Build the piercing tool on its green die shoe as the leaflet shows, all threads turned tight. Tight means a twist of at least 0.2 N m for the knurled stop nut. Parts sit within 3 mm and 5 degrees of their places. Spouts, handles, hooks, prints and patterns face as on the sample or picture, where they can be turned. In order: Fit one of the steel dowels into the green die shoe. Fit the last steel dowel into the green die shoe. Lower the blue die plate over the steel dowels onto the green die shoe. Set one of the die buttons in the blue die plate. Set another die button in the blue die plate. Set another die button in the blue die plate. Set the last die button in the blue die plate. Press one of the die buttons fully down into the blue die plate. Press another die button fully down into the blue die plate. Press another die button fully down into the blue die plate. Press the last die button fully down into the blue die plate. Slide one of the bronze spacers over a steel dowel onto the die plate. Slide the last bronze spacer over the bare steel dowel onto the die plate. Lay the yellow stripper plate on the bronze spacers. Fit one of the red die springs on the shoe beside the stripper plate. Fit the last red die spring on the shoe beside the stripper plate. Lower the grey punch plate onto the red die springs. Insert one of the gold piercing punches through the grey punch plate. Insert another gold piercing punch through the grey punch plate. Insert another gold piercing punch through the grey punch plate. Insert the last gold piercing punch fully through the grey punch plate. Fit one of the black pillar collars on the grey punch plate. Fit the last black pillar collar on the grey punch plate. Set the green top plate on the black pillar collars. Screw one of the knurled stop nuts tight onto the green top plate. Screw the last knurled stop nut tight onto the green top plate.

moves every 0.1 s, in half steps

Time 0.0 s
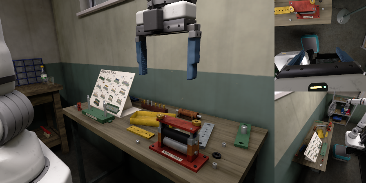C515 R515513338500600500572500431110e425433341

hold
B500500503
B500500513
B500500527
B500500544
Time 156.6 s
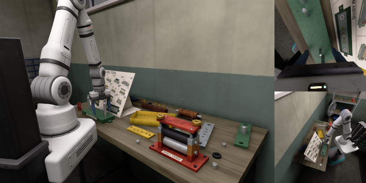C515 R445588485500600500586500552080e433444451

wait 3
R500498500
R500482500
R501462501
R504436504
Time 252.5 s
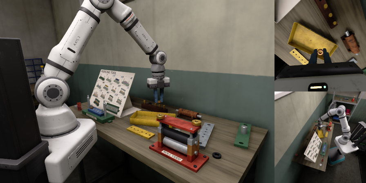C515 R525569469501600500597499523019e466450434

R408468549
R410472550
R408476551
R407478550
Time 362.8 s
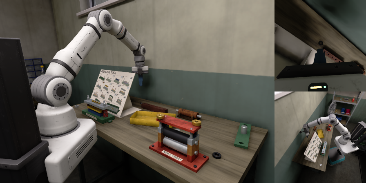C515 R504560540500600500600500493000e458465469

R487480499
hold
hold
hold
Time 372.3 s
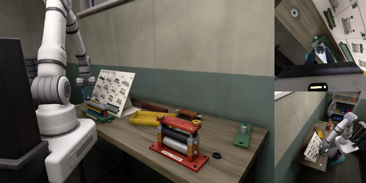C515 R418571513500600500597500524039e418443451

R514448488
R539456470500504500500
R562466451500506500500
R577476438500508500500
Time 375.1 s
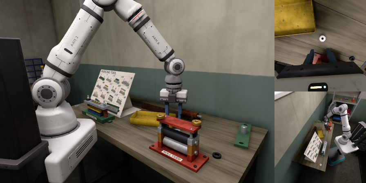C515 R540578424499600501592501462042e477452415

R575528419499512499500
R569524417500512500500
R565524413500512500500
R560522409499512499500
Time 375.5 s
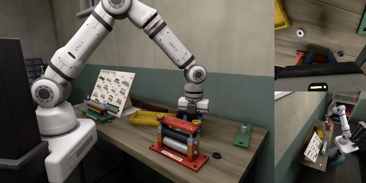C515 R556583406499600501589501454042e488461406

R558520409499510499500
R548518419499508499500
R539516432499506499500
R527510451
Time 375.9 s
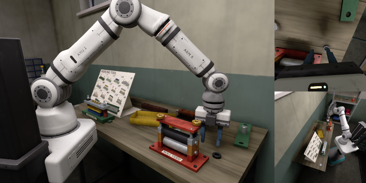C515 R566587389499600500585501448042e495470397

R516506468
R508502486
hold
hold
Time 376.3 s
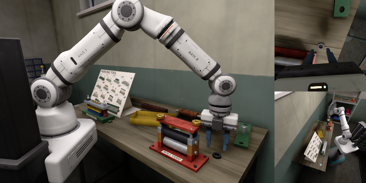C515 R568588384500600500585500448042e496472395

R500500500
R501502501
R504514504
R507526504
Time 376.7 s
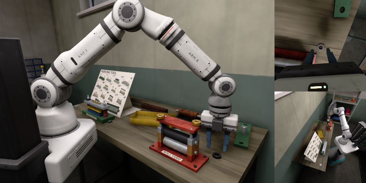C515 R569590385500600500585500448042e497473395

R507534504
R503534503
R501528501
R500520500
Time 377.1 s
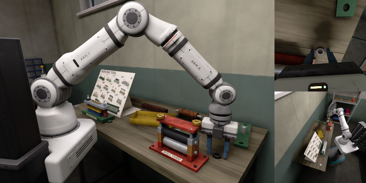C515 R570597385500600500585500448042e500477395

R500510500
hold
hold
hold
R500500500500500500460
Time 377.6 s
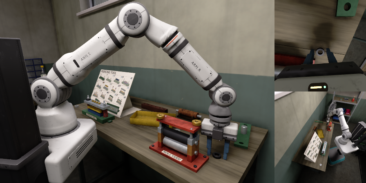C515 R570597385500600500585500448042e501478395

R500500500500500500460
R500500500500500500460
hold
hold
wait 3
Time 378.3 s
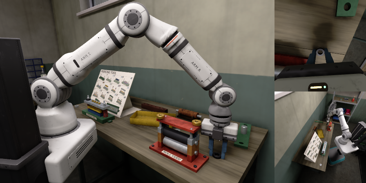C515 R570598385500600500585500448029e501478395

R495486509
R488470519
R477450536500496500500
R468438552501490501500
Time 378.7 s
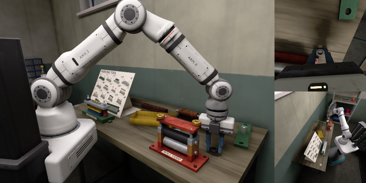C515 R567592389500600500586500449029e497472398

R458430562501486501500
R451430567500484500500
R446432570500484500500
R442436571501484501500
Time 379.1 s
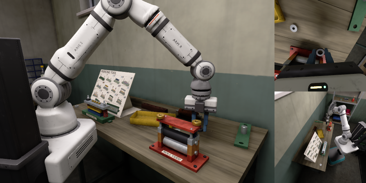C515 R557577403500600500591500459029e485459405

R439440572501482501500
R435446570500482500500
R430452572500482500500
R428458572501482501500
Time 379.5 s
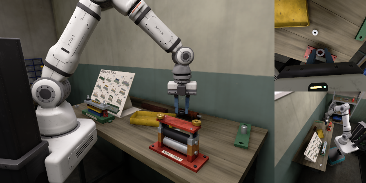C515 R543565419501600500596499471029e471448412

R423466571500482503500
R420472571500482503500
R418476571501482501500
R415480568500482500500
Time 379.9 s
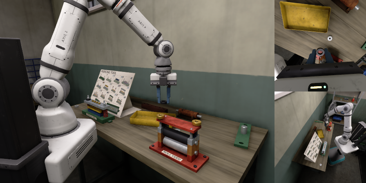C515 R526559434500600500599500484029e457441417

R413486567500482500500
R412492565501482501500
R412496563501484501500
R410498561501484501500
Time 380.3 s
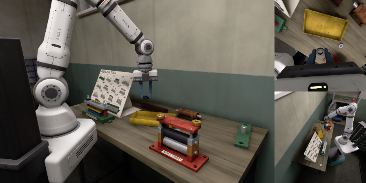C515 R507557448500600500600500497029e443437419

R409500563501484501500
R407504561501484501500
R407506558500484500500
R406510554500486500500
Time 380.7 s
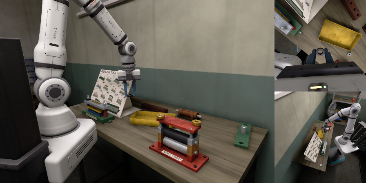C515 R487558461500600500600500509029e434435419

R404512553501486501500
R404514553501486501500
R404516550501488501500
R407518547501490501500
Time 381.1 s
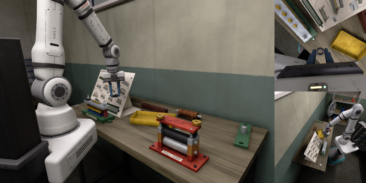C515 R466561472501600500598499519029e428434421

R418518541501492501500
R435516532501494501500
R458516521
R479516511
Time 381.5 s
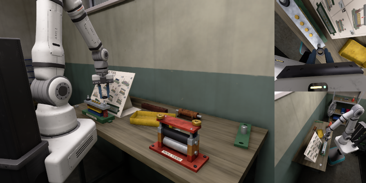C515 R452564478500600500597500524029e426435424

R493510504
hold
R500500500
hold
hold
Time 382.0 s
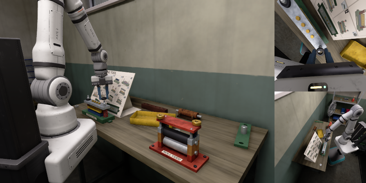C515 R451566479500600501597500523029e426435425

R500502500
R500504500
R500510500
R500514500
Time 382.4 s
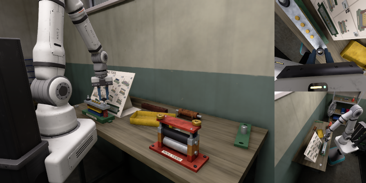C515 R451567479500600500597500523029e427435426

R500518500
R500518500
R500518500
R500518500
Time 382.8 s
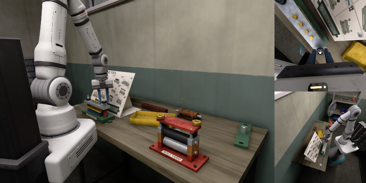C515 R451571479500600500597500523029e428436430

R500520500
R500522500
R500518500
R500512500
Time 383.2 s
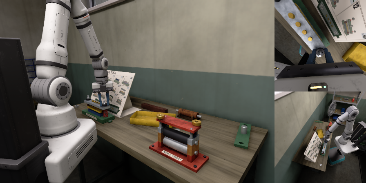C515 R451575479500600500597500523029e430437434

R500506500
hold
hold
R500500500
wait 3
R500500500500500500530
hold
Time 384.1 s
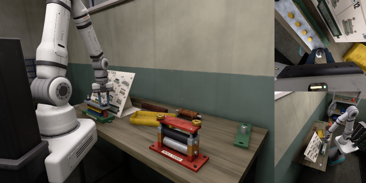C515 R451576479500600500597500523037e431438435

hold
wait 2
R500500500
hold
hold
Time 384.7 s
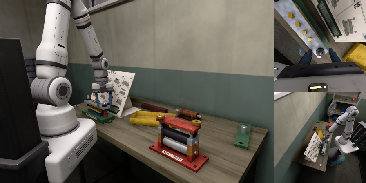C515 R451576479500600500597500523059e431438435

R500494500
R500476500
R501458499
R507444496
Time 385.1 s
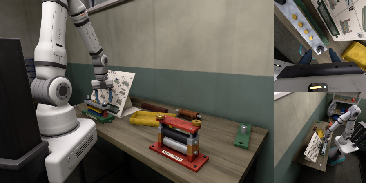C515 R451570479500600500597500523059e429436430

R525444491500502500500
R553452481500506500500
R580464470500510500500
R595476465501512501500
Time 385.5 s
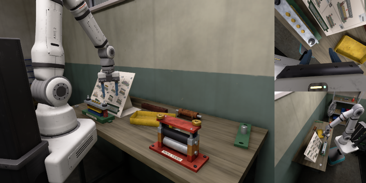C515 R464560474500600501598500518059e427434421

R601486462501514501500
R605492461501516499500
R605496461501516499500
R605500461501516499500
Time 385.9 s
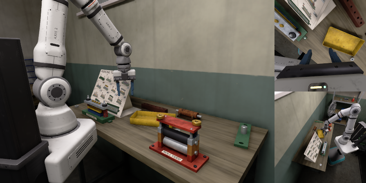C515 R486558466499600503600501507059e433435421

R605502461501516499500
R606504462501516499500
R606506462503518500500
R606508462503518500500
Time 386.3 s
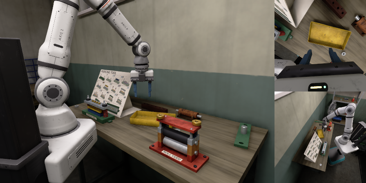C515 R508559458499600505600501494059e445438422

R605508461501518499500
R605510461501518499500
R603512462503518497500
R605514464503518497500
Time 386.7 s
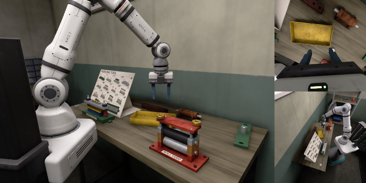C515 R531561449501600507598501481059e460443422

R605516464501518499500
R603520462501518499500
R602522464503518497500
R602524464503518497500
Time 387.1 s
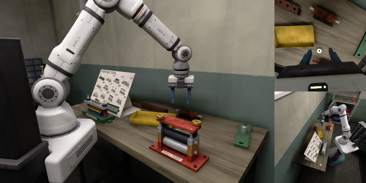C515 R553565442502600509595501469059e475452420

R601526462501518499500
R601528462501518499500
R601528462503518497500
R601528462503516497500
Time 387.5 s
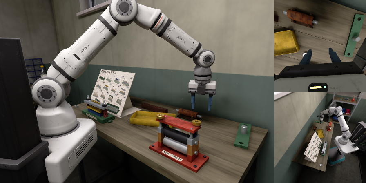C515 R575571433504599510590501456059e490465417

R601530462503516497500
R599532464503516497500
R599530464501516499500
R601530462501516499500
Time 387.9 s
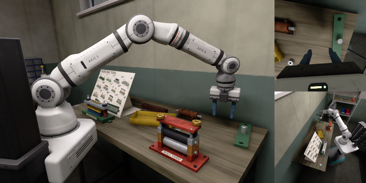C515 R596577425506599511584501446059e504483413

R595530465501514496500
R582526470501510496500
R564518478
R543512486500502500500
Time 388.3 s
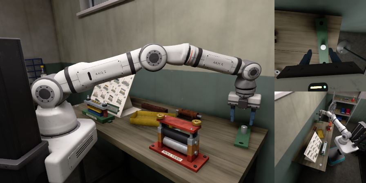C515 R612582419507599512581501441059e515508410

R525506491
hold
R503500500500500497500
hold
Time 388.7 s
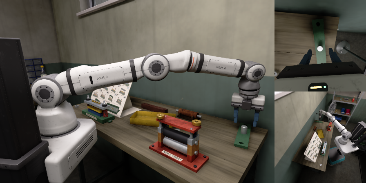C515 R614583419508599511581500441059e517516410

hold
R500500500
R501506501
R502524504
R503542506
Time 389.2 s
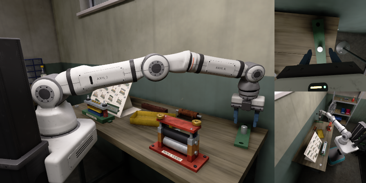C515 R614585419508599511581500441059e517517410

R503552506
R503548503
R501538501
R500526500
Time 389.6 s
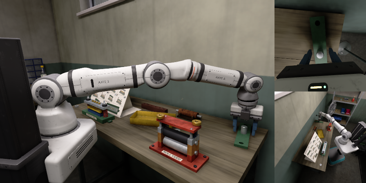C515 R615595420508599511581500441059e518524410

R500512500500498500500
hold
R500500500500500500500
hold
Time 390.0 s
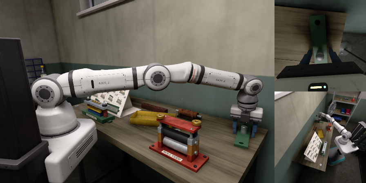C515 R615597420508599511581500442059e518526410

R500500500500500500460
R500500500500500500460
R500500500500500500460
R500498500500500500460
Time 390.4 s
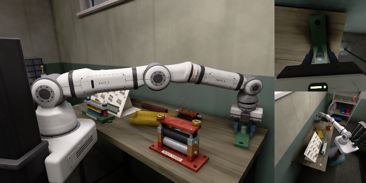C515 R615597420508599511581500442047e518526410

R500498500500500500490
R500498500500500500490
R500498500500500500490
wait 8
R493476502
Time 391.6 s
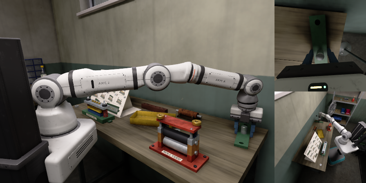C515 R615597420508599512581500442047e518526410

R483454506
R462432514500492500500
R437424523500484500500
R419428531500478500500
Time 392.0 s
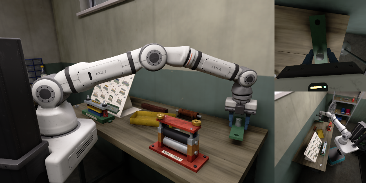C515 R607587423507599512584500446047e513503412

R406438536500474500500
R402448537500472500500
R401452536500472500500
R399456538500472500500
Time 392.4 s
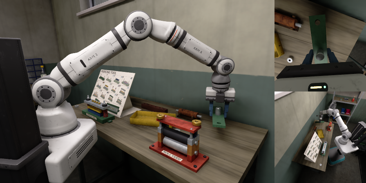C515 R587576431505599513593500464047e501477415

R398458539501472501500
R398460539501472501500
R398462536500472500500
R398464536500472500500
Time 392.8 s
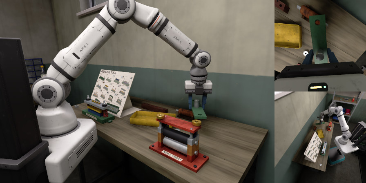C515 R565569439503599514599500484047e486461418

R397466538500472500500
R397466538500472503500
R397466535500474503500
R397468535500474500500
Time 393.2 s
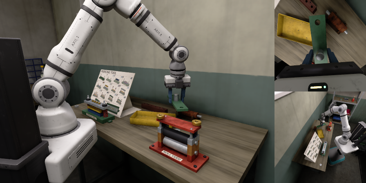C515 R543563447499599514600500504047e471449420

R395470536500474500500
R397472538501474501500
R398474536501474501500
R398476536500476500500
